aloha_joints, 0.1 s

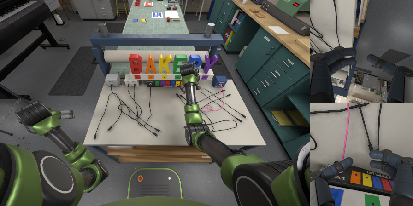R joints -4 31 88 -35 -95 -123, 670 -237 67, 6 3 -100, -46 89 0, 32, tips 0 -25 130, 12 24 130, -12 24 130. L joints 43 7 134 -11 -104 -121, 424 490 131, 48 -12 -87, -10 98 -19, 21, tips 0 20 130, 12 -18 131, -12 -18 131. Torso joints 542. Base. Head 0 55. Camera 106 5 717, 57 0 -82, 0 -100 0
[0.749, 0.124, 2.339, -0.192, -1.813, -2.103, 0.16, 0.000, 0.020, 0.130, 0.012, -0.018, 0.131, -0.012, -0.018, 0.131, -0.067, 0.535, 1.531, -0.604, -1.666, -2.141, 0.25, 0.000, -0.025, 0.130, 0.012, 0.024, 0.130, -0.012, 0.024, 0.130, 0.542, 0.000, 0.000, 0.000, -0.001, 0.960]

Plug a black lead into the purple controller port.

[0.745, 0.122, 2.345, -0.195, -1.816, -2.103, 0.16, 0.000, 0.020, 0.130, 0.012, -0.018, 0.131, -0.012, -0.019, 0.131, -0.063, 0.533, 1.533, -0.602, -1.665, -2.143, 0.25, 0.000, -0.025, 0.129, 0.012, 0.024, 0.130, -0.012, 0.024, 0.130, 0.542, 0.000, 0.043, 0.001, -0.001, 0.960]
